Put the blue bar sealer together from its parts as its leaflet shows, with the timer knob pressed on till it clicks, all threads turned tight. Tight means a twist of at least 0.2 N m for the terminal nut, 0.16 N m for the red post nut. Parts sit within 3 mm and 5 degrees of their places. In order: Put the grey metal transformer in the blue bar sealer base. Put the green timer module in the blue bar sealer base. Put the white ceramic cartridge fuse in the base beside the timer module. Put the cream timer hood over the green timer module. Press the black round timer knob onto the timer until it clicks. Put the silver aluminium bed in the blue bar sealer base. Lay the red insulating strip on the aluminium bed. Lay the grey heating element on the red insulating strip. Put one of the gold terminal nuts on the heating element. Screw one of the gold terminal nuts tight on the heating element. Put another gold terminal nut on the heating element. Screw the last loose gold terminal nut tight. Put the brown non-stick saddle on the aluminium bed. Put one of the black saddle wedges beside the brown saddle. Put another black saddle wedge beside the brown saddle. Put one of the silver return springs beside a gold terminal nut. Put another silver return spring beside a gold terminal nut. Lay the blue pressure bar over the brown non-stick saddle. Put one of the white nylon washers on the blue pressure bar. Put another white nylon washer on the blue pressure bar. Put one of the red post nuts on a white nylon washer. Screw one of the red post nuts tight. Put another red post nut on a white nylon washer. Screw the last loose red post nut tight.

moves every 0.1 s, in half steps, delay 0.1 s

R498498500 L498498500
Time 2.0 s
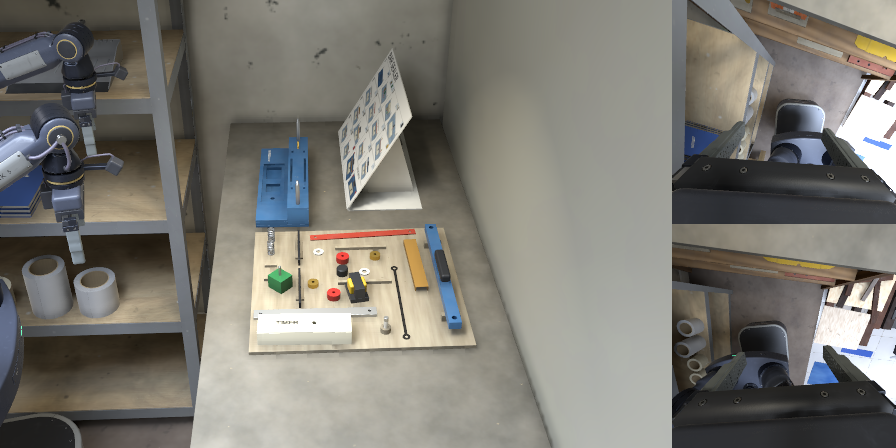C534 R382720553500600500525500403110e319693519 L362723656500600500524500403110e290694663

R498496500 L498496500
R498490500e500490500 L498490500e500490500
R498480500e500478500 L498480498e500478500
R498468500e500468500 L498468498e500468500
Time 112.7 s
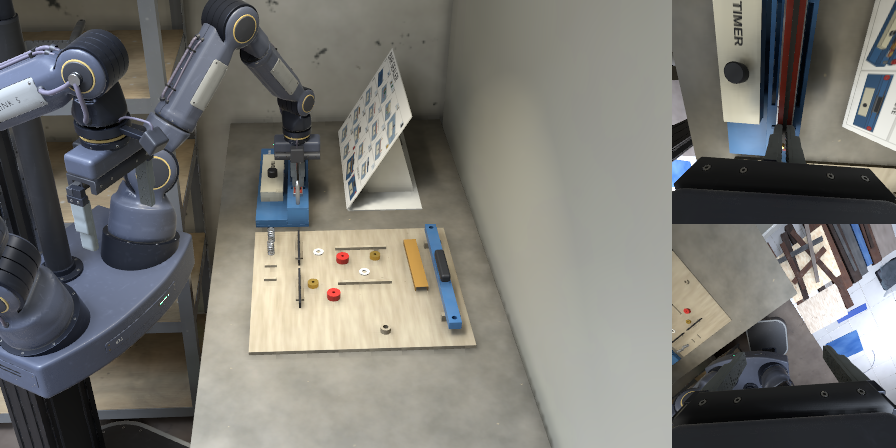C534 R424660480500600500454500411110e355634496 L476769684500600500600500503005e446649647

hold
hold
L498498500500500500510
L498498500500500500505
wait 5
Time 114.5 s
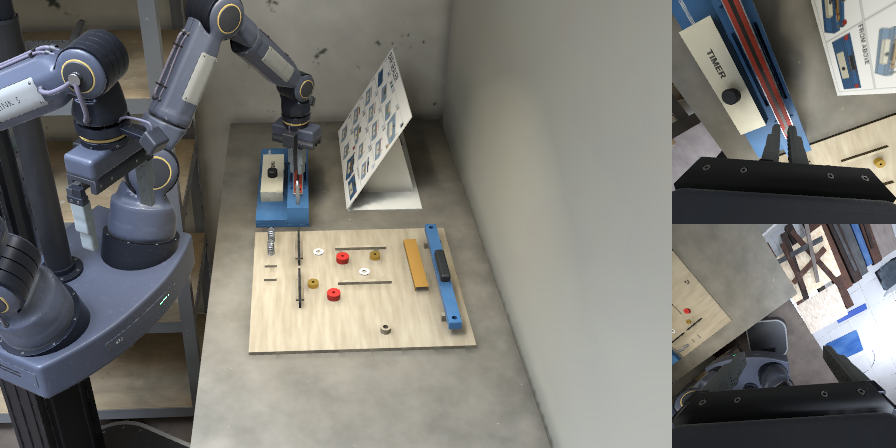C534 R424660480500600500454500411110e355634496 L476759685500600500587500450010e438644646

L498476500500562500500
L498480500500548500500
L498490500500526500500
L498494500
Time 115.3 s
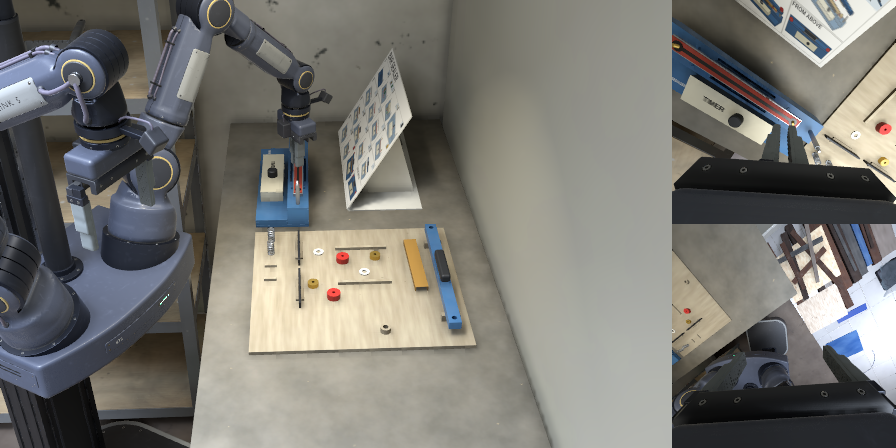C534 R424660480500600500454500411110e355634496 L476754684500600500552500415010e434642646

L549516434500470500500
L562518417500448500500
L569520409500436500500
L575522404500430498500
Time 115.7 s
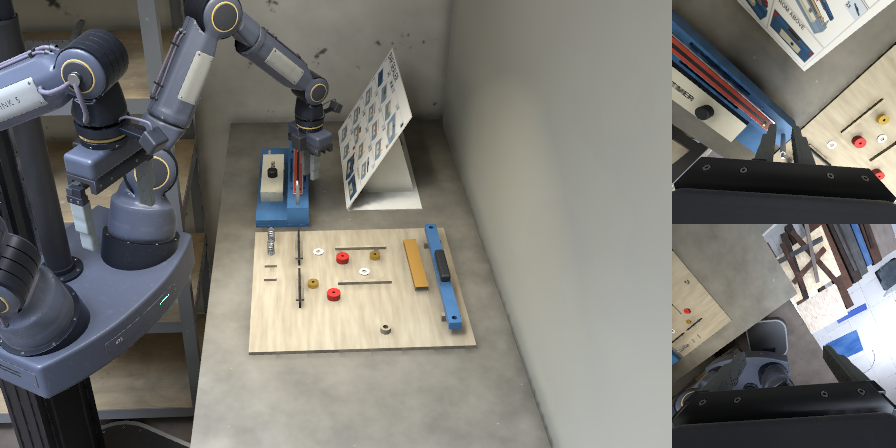C534 R424660480500600500454500411110e355634496 L486758672499600500569500428028e439644643

L577522402500426498500
L575522402500426500500
L573522404500428500500
L571522406500430498500
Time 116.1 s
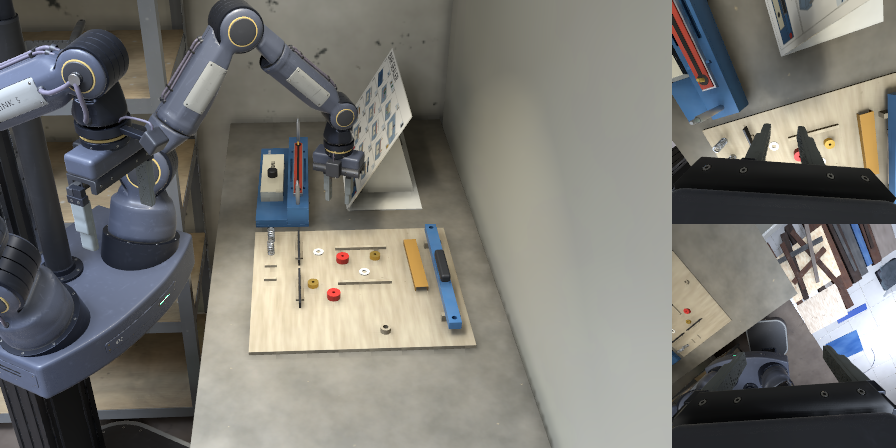C534 R424660480500600500454500411110e355634496 L503763652500600500596500472037e451648634

L569522409500434498500
L564522417500444498500
L544528443500466498500
L524532468500484500500
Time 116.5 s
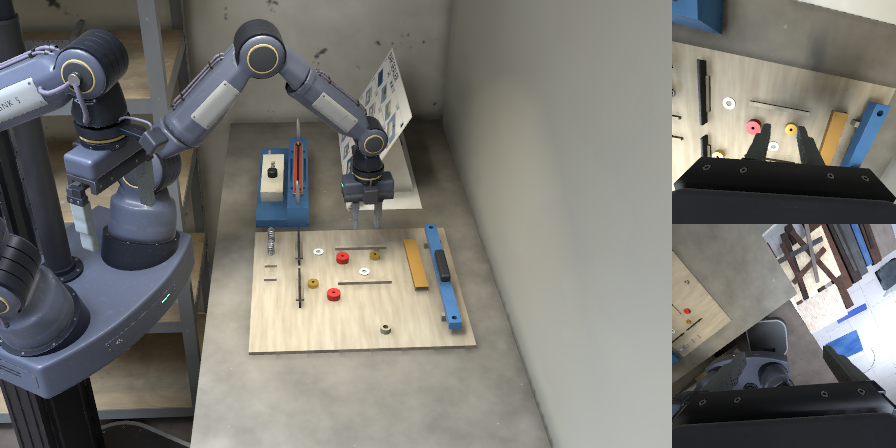C534 R424660480500600500454500411110e355634496 L519768633500600500598500519037e463655621

L507522489
hold
L498498500
hold
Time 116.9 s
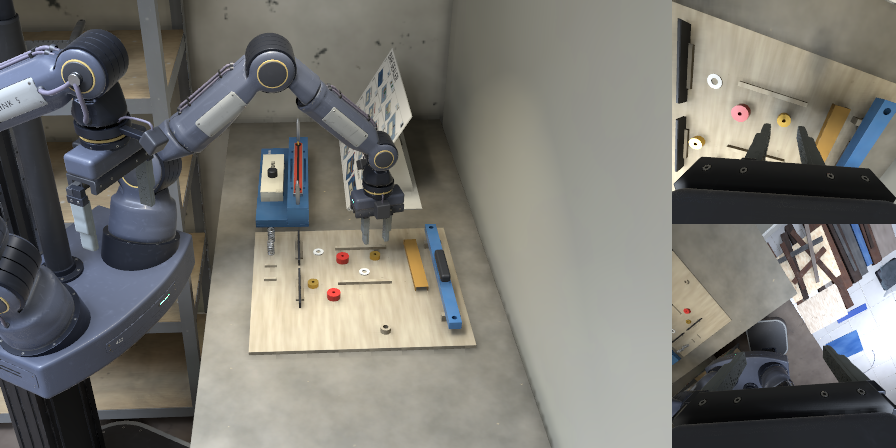C534 R424660480500600500454500411110e355634496 L522773629499600500597500526037e467659618

L498502500
L498518500
L498534500
L498538500
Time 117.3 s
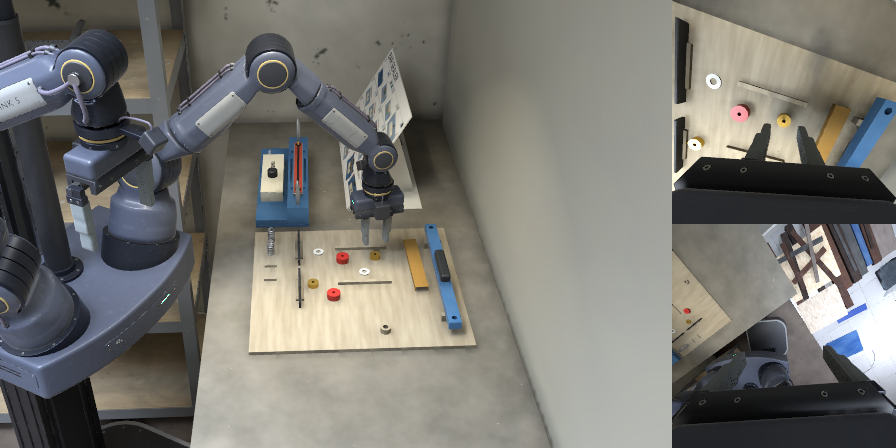C534 R424660480500600500454500411110e355634496 L522774629500600500597500526037e468660618

L500536500
L498530500
L498524500500500498500
L498514500
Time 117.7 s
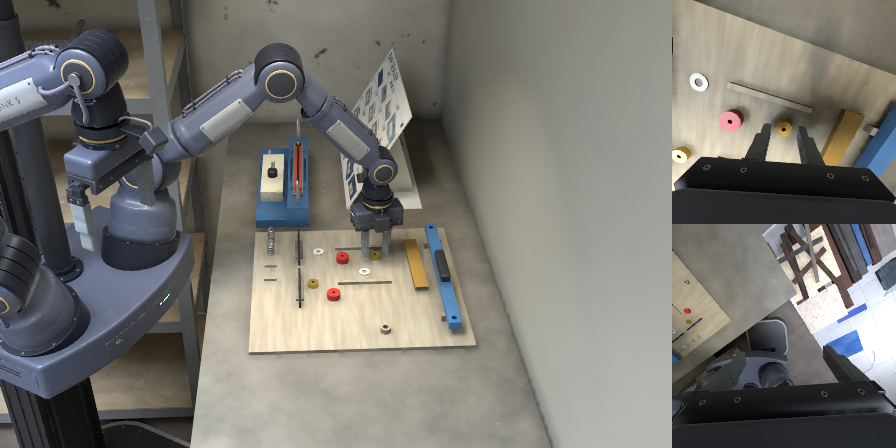C534 R424660480500600500454500411110e355634496 L522782629500600500597500526037e471665617

hold
hold
L498498500500500500479
hold
hold
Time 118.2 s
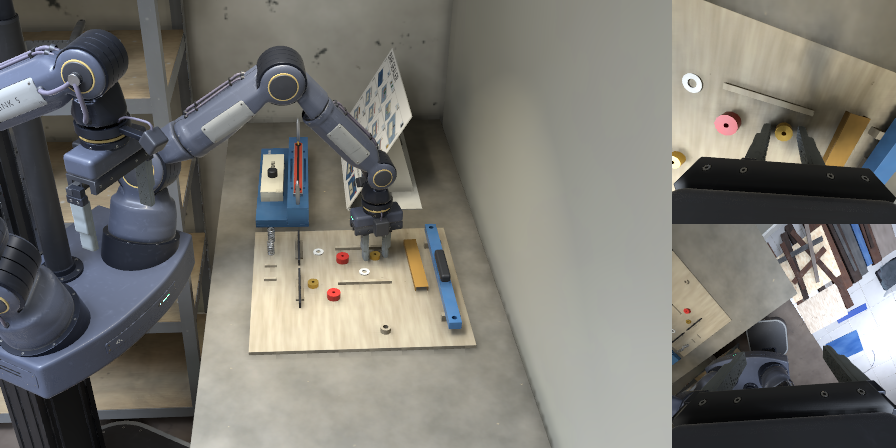C534 R424660480500600500454500411110e355634496 L522784629500600500597500526037e472666618

hold
hold
hold
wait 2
L495476508500498500500
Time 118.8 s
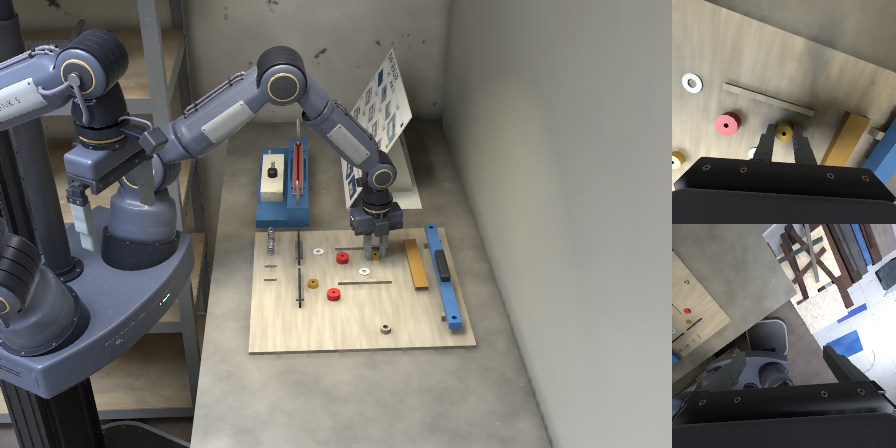C534 R424660480500600500454500411110e355634496 L522784629500600500597500526024e472666618

L488454525500494500500
L473452562500474500500
L455468598500452500500
L449476620500432500500
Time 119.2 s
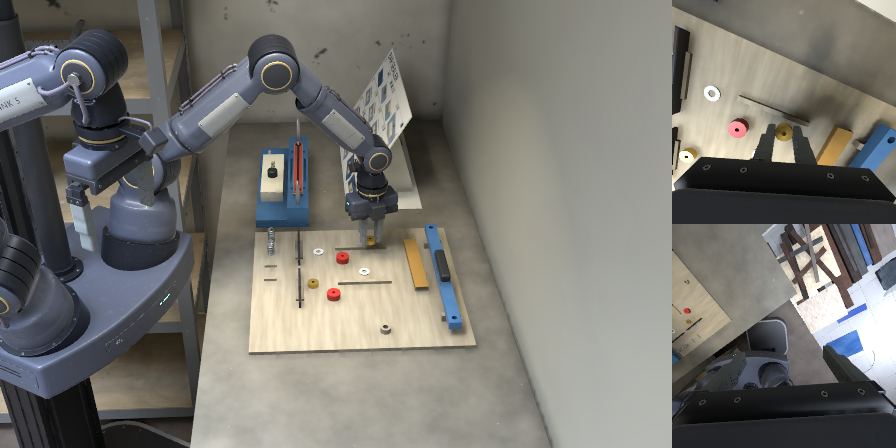C534 R424660480500600500454500411110e355634496 L518777637500600500592500538024e468661620

L445478624500420500500e480486550
L445480624500414500500
L445480624500414500500
L447478624500414500500
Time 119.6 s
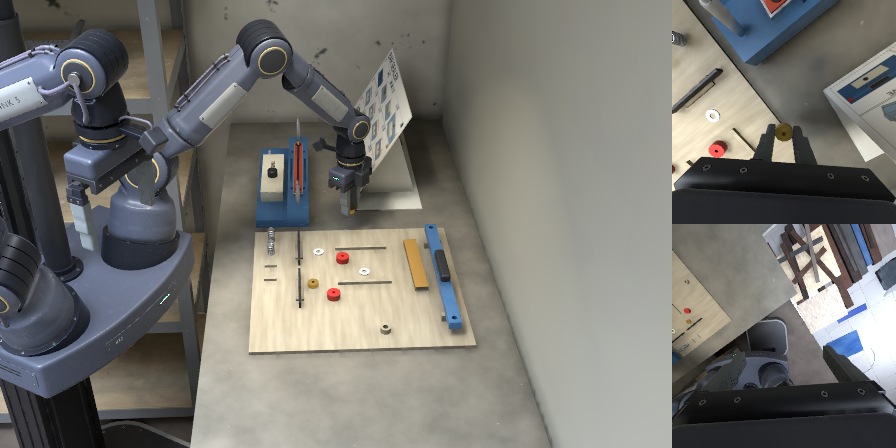C534 R424660480500600500454500411110e355634496 L507773664500600500555500583024e463657630

L447478624500414500500
L447478622502416500500
L447480622502416500500
L445478622500414500500
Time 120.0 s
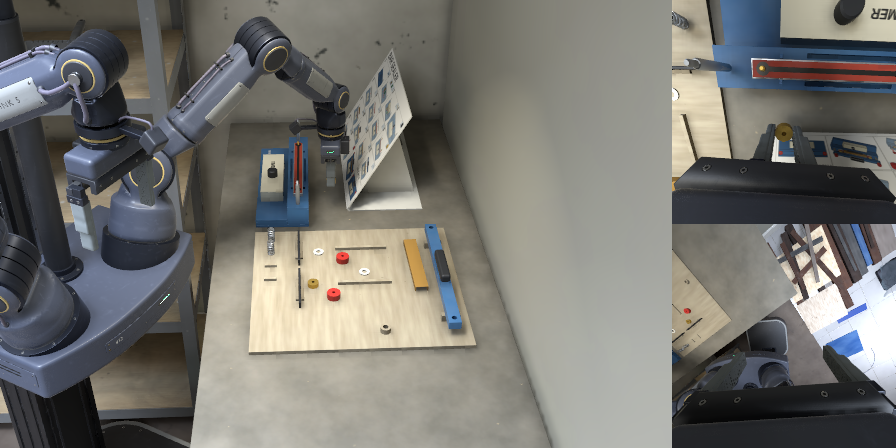C534 R424660480500600500454500411110e355634496 L496768690500600500495500600024e462659638

L445480622500416500500
L445478624502414500500
L447478622502416498500
L448480614500430498500
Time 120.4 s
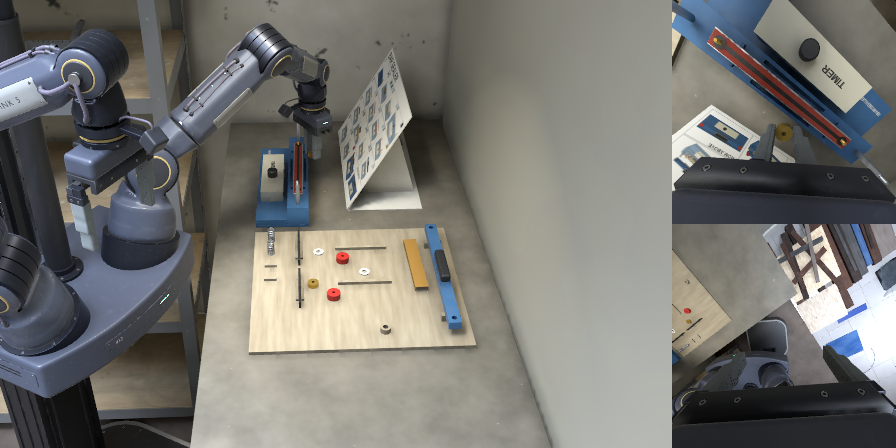C534 R424660480500600500454500411110e355634496 L484764716500600500437500577024e463667649

L450486608500442500500
L467504573502468500500
L481518540502486500500
L491514515
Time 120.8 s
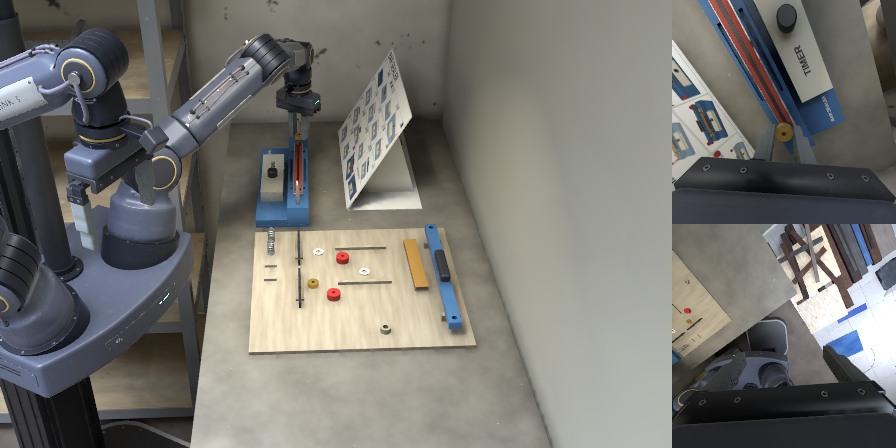C534 R424660481500600500454500411110e355634496 L475764735500600500414500551024e461677662

hold
hold
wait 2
L498502498
L498504498
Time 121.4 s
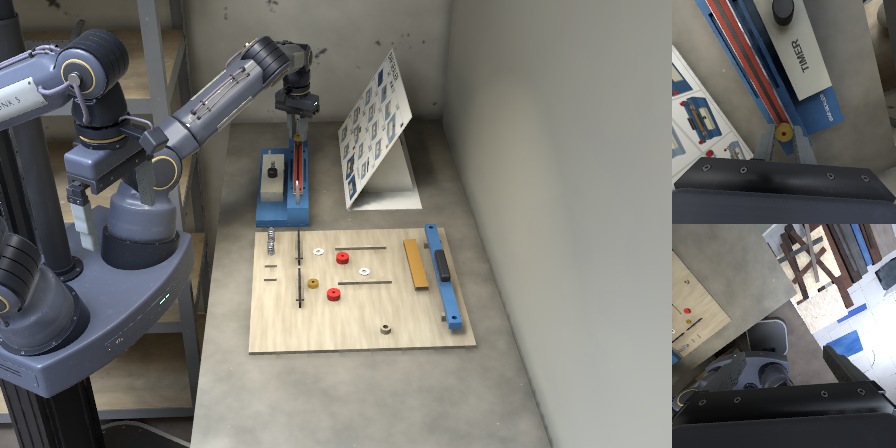C534 R424660480500600500454500411110e355634496 L475765737500600500413500550024e460679664

L498506498498500500500
L498508500
L498508500
L496506500
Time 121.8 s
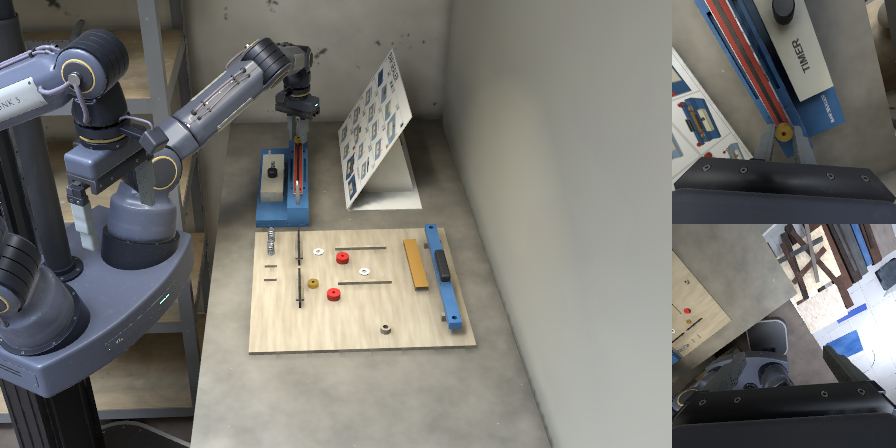C534 R424660480500600500454500411110e355634496 L475767736500600500413500550024e461681665

L498502498
L498502498
hold
L498502498500500498490
hold
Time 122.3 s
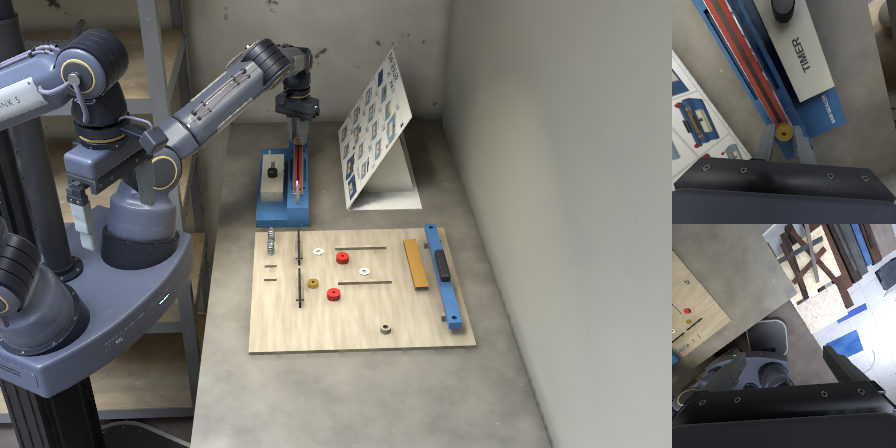C534 R424660480500600500454500411110e355634496 L475767737500600500413500550024e461681665

hold
L498502498500548500500
L498502498500598500500
L498502498500618500500
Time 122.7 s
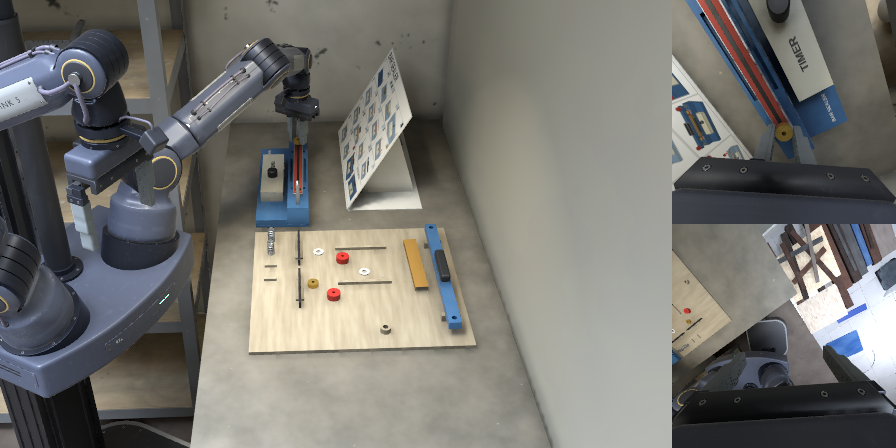C534 R424660480500600500454500411110e355634496 L475767737500600500420500560024e460680665

L498502498500618500500
L498502498500622500500
L498502498500622498500
L498502500500620498500
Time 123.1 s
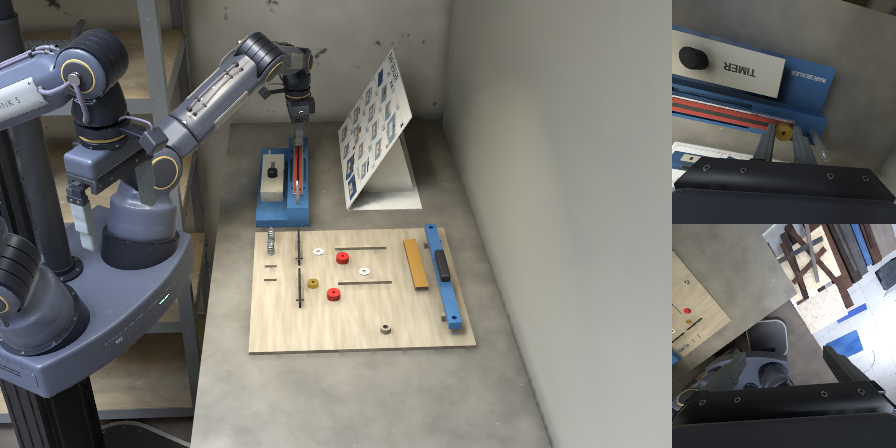C534 R424660480500600500454500411110e355634496 L475767736500600500494500600024e457678667

L498502500500618500500
L498502500500622500500
L498502500500620500500
L498502500500618498500
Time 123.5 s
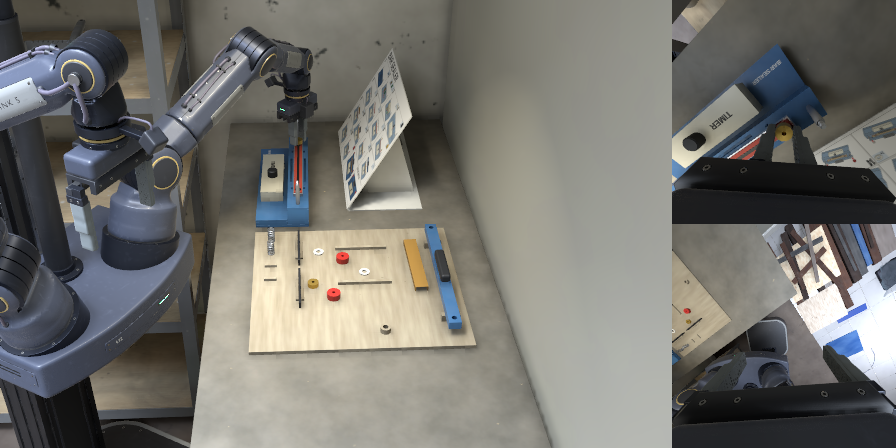C534 R424660480500600500454500411110e355634496 L475768736500600500573500569024e453676669

L498500500500620498500
L498500500502618500500
L498500500502622500500
L498500500500622498500
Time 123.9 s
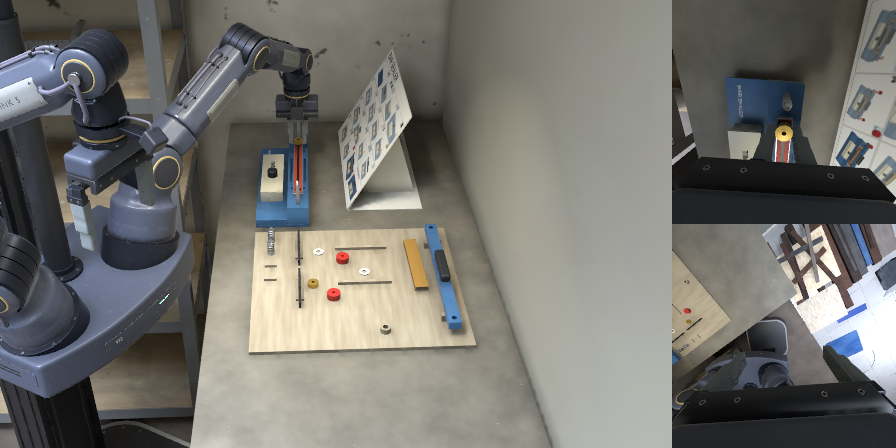C534 R424660480500600500454500411110e355634496 L475768736500600500599500490024e449674671

L498500500500620498500
L498500500500618500500
L498500500500620500500
L500500500500618498500
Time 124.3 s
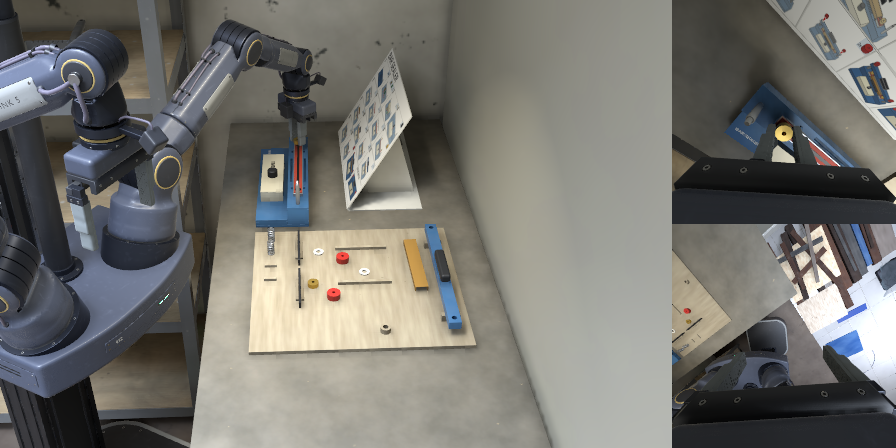C534 R424660480500600500454500411110e355634496 L475768736500600500554500416024e445673674

L500500500502618498500
L500500500502620498500
L500500500500618500500
L500500498500616500500
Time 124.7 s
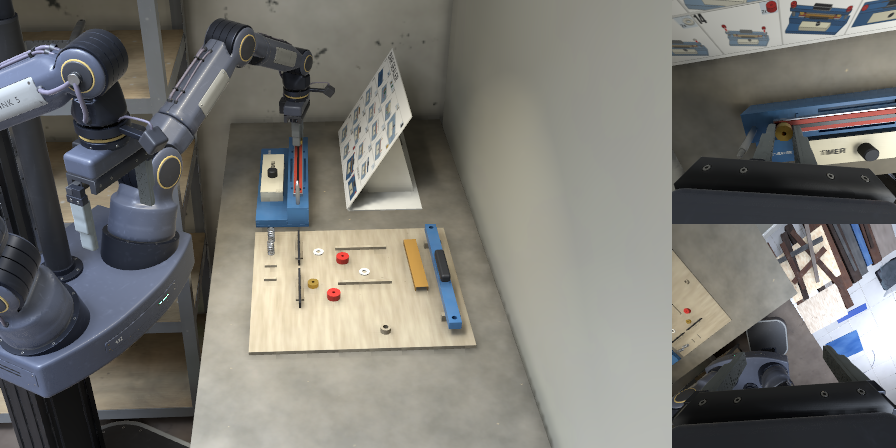C534 R424660480500600500454500411110e355634496 L475768737500600500471500404024e441673676

L500500498500618498500
L498500498500618498500
L498500498500620498500
L498500498500618498500
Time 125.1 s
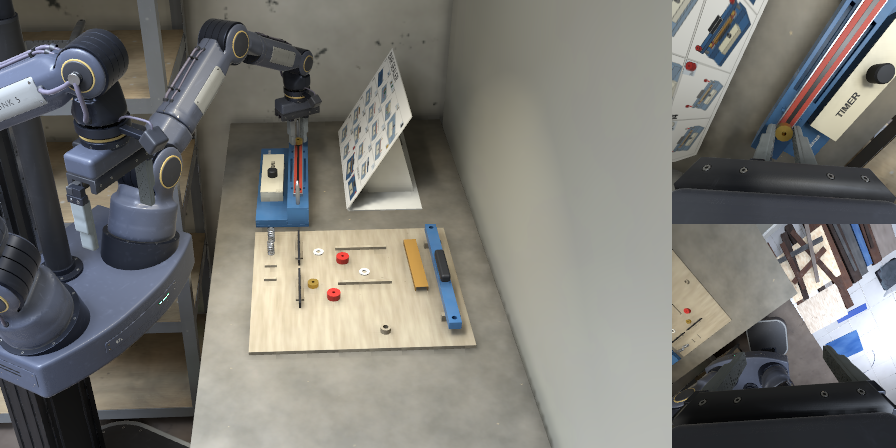C534 R424660481500600500454500411110e355634496 L475768737500600500408500460024e437673678

L498500498500612498510
L498500498500586498508
L498500498500550498500
L498500498500522500500
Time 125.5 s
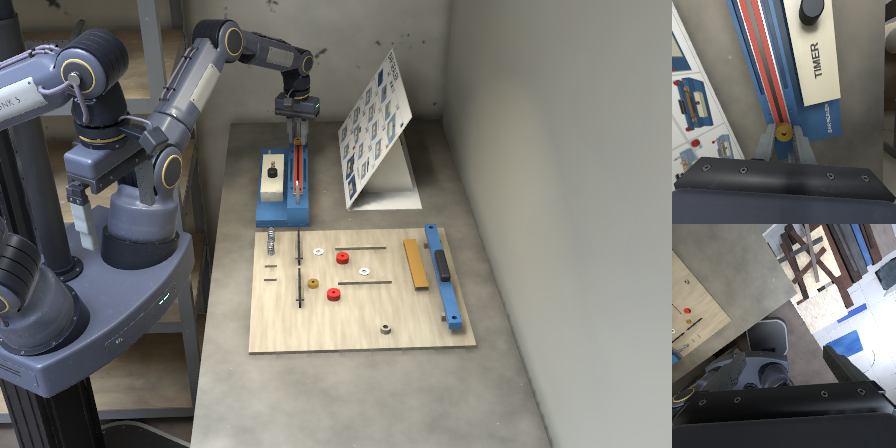C534 R424660480500600500454500411110e355634496 L475768737500600500407500536024e434673680

hold
hold
hold
hold
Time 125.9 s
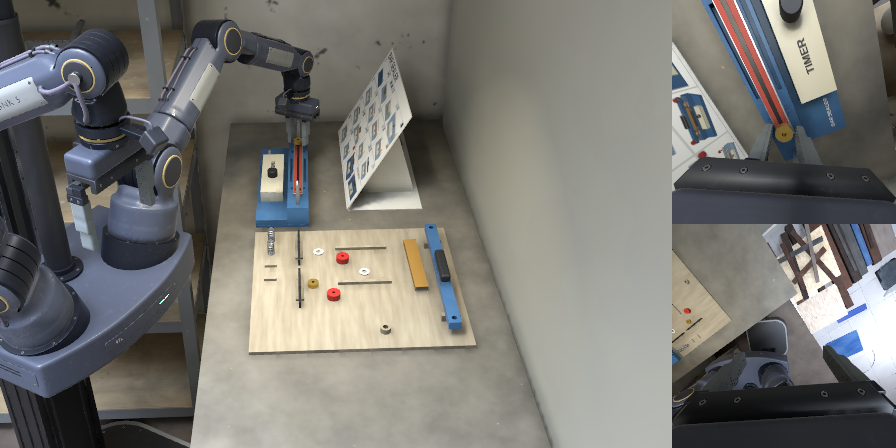C534 R424660481500600500454500411110e355634496 L475768736500600500411500545032e433674681

hold
hold
L498496500500450500500
L498496500500402500500
L500498498500382500500
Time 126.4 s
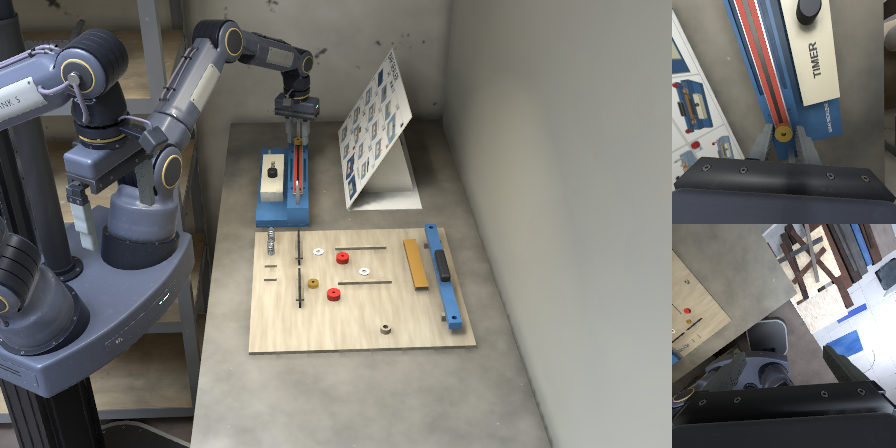C534 R424660480500600500454500411110e355634496 L475768737500600500403500522032e434673680

L500498498500378500500
L498498500500380500500
L498496500500378500500
L498498498500380500500
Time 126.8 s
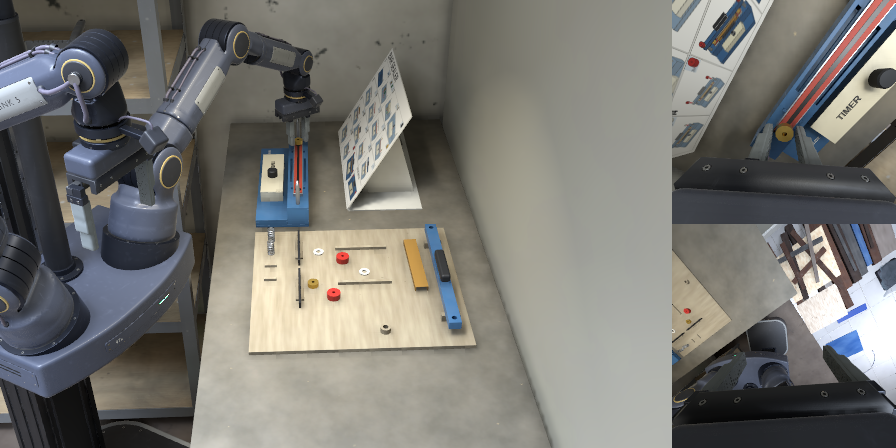C534 R424660480500600500454500411110e355634496 L475768737500600500421500438032e438673678

L496498498500378500500
L498498500500380500500
L498498500500380500500
L498498498500380500500
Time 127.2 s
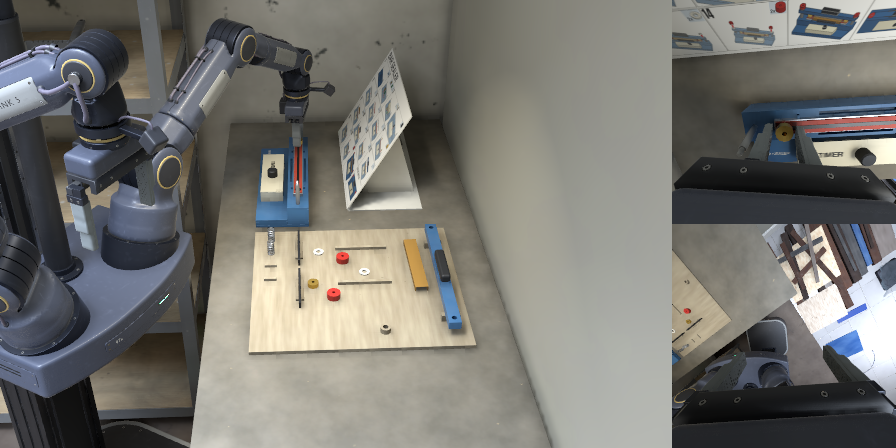C534 R424660480500600500454500411110e355634496 L475768737500600500498500400032e442672675

L498498498500378500500
L498498500500378500500
L498498500500378500500
L498498498500378500500
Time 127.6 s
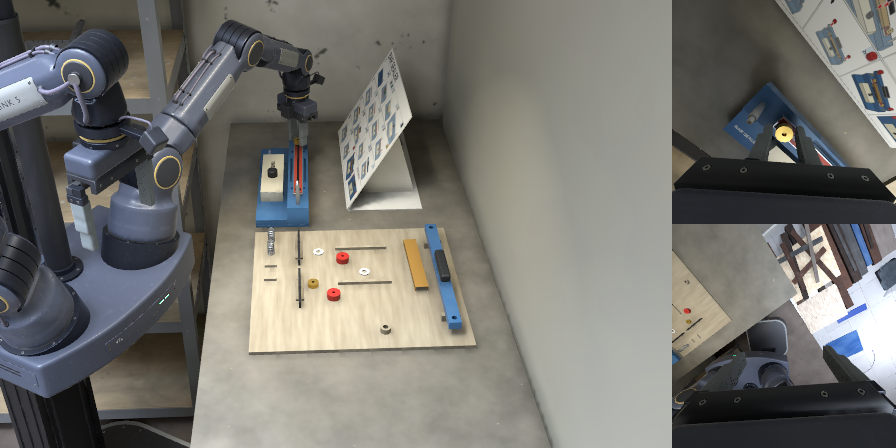C534 R424660480500600500454500411110e355634496 L475768737500600500576500436032e446673673

L498498498500380500500
L498498498498382498500
L498498500500378498500
L498498500500380500500
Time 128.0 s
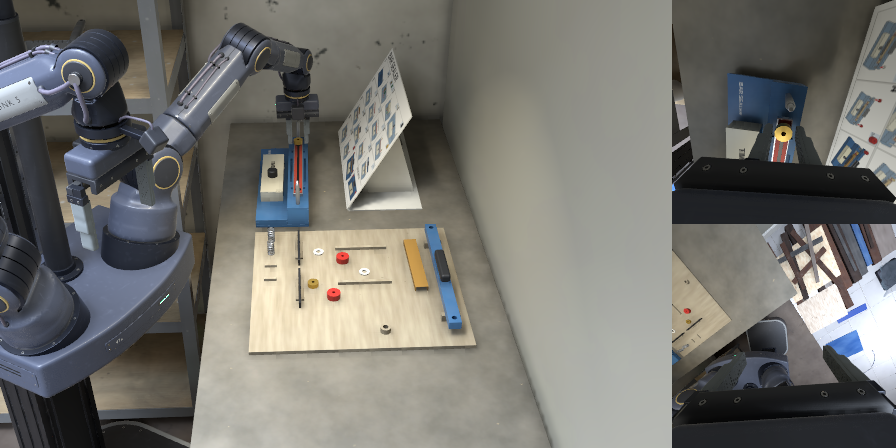C534 R424660480500600500454500411110e355634496 L475768737500600500598500519032e450674671

L498498498500380500500
L498498498500378500500
L496498498500378500500
L498498500500382498500
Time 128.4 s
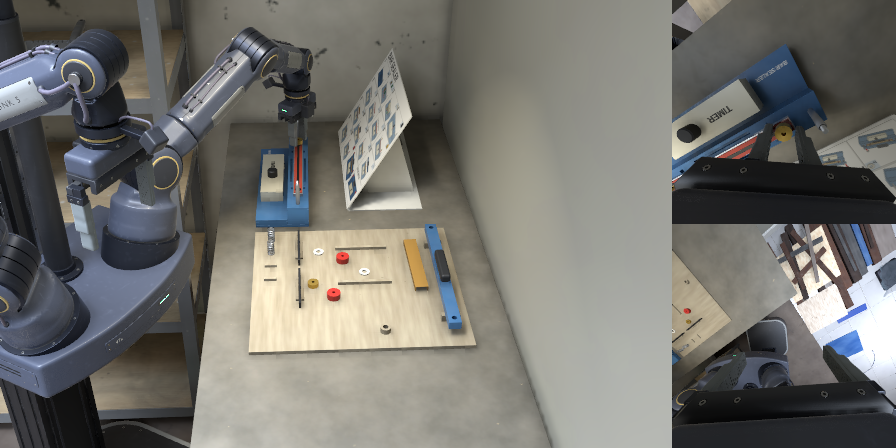C534 R424660480500600500454500411110e355634496 L475768737500600500547500588032e454676668

L498498500500378498500
L498498498500380500500
L498498498500380500500
L498498500500380500500
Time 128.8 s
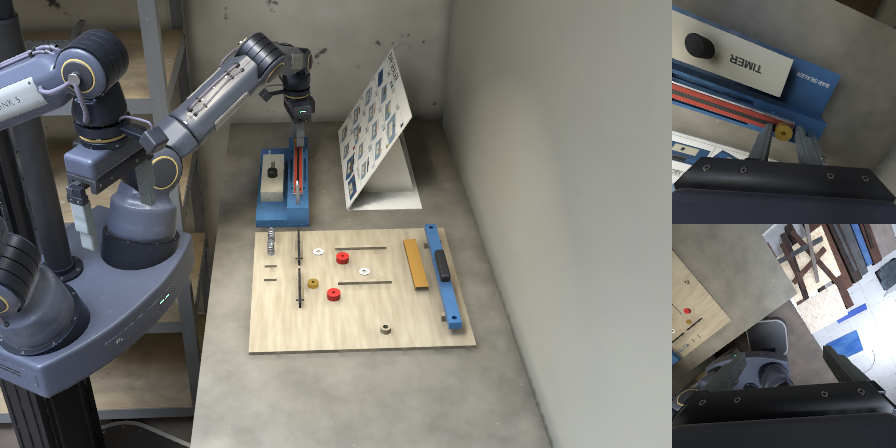C534 R424660480500600500454500411110e355634496 L475768737500600500461500592032e458678667

L496498500500384500480
L498498498500418500500
L498498498500450500500
L498498500500476500500
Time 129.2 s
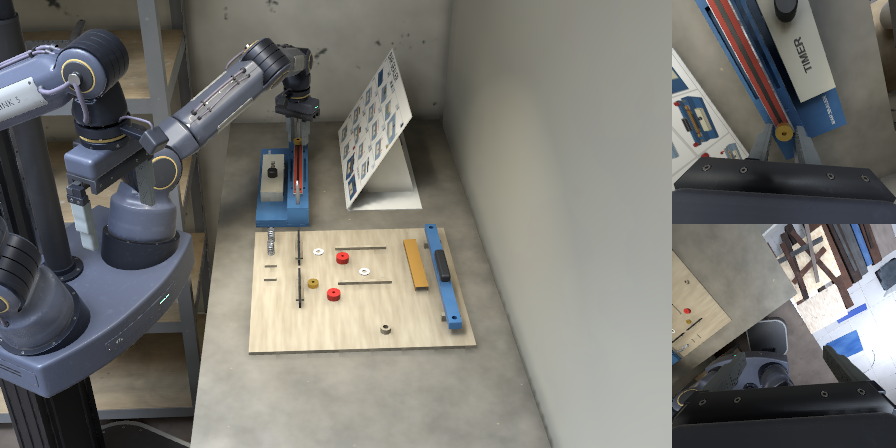C534 R424660480500600500454500411110e355634496 L475768737500600500410500545032e460681665

hold
hold
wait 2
L498498500500550498500
L498498500500600498500
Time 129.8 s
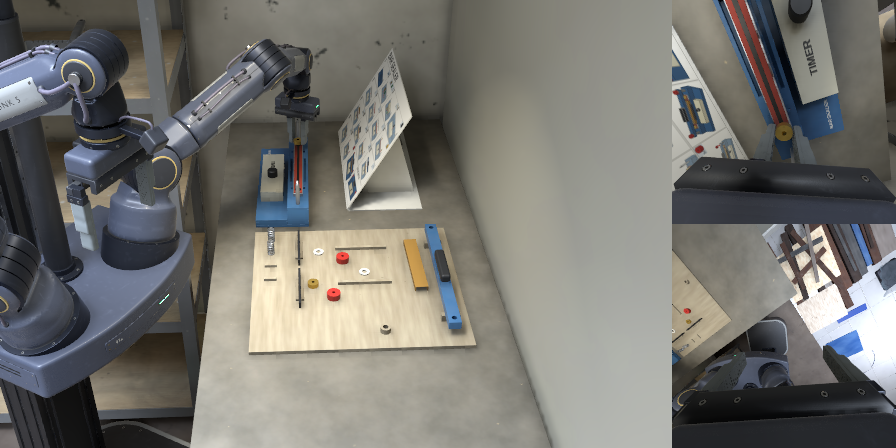C534 R424660480500600500454500411110e355634496 L475768737500600500408500539023e461681665

L498498500500620500500
L498498500500622500500
L498498500500622498500
L498498500500620498500
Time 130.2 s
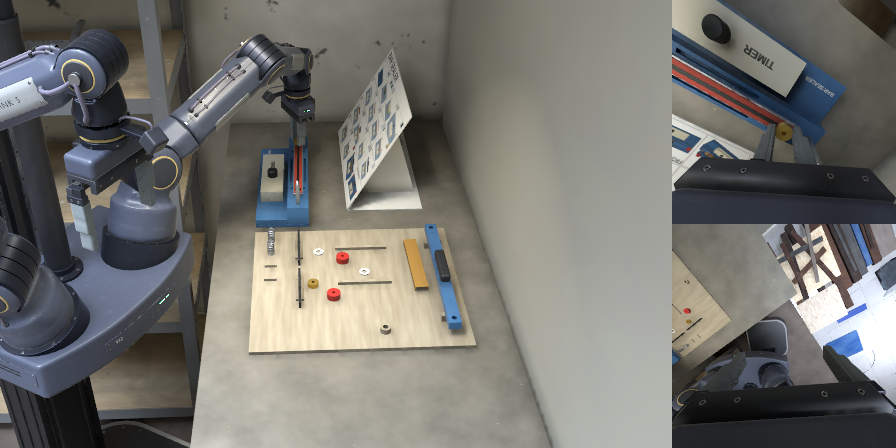C534 R424660480500600500454500411110e355634496 L475768737499600500463500593023e458679667

L498498500502622498500
L498498500502622500500
L498498500500622500500
L498498500500624500500
